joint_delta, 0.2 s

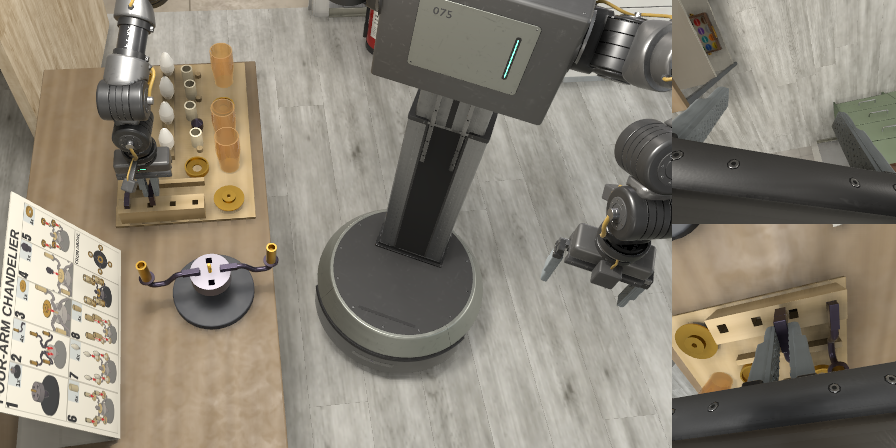R joints 89 71 -119 92 -59 -1 -96, 418 -562 117, 1 0 -100, 46 -89 0, 11. L joints 134 34 -124 105 -75 32 155, 505 290 445, 0 0 -100, 0 100 0, 110. Torso joints 895. Base. Camera 1109 33 1369, -52 -13 -85, -34 94 6

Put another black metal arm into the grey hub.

R522453498532476492565489 L499501499500501499499500 T501 B500500500
